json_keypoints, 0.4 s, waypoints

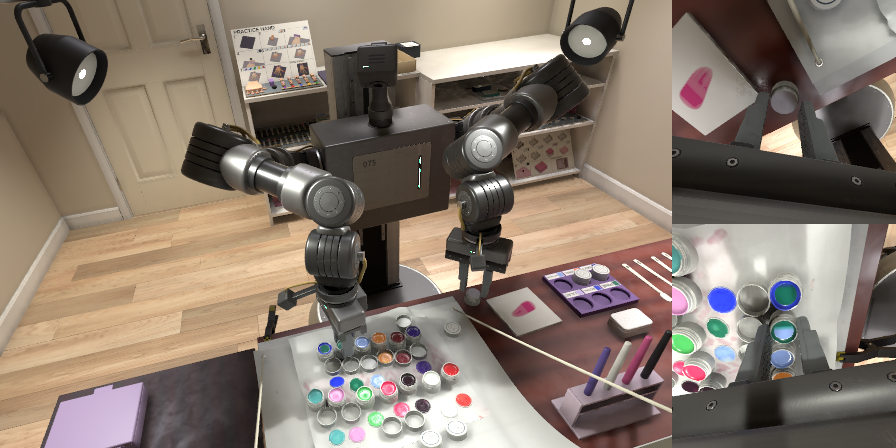R 553 -262 29, 0 0 -100, -99 -14 0, 26. L 511 24 35, 1 3 -100, -73 -68 -2, 31. Base. Camera 1029 -355 623, -81 17 -57, 26 96 -8
{"right": {"points": [553.6, -262.8, 149.0, 576.1, -259.2, 29.0, 530.6, -265.6, 29.1]}, "left": {"points": [509.8, 21.1, 154.5, 492.1, 6.8, 34.0, 529.4, 41.7, 35.2]}, "base": [0.0, 0.0, 0.000]}

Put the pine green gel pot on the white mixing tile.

{"right": {"points": [552.8, -260.8, 198.2, 573.7, -257.3, 78.2, 531.4, -263.3, 78.2]}, "left": {"points": [515.0, 69.0, 212.0, 492.0, 15.2, 102.8, 536.5, 55.4, 90.8]}}
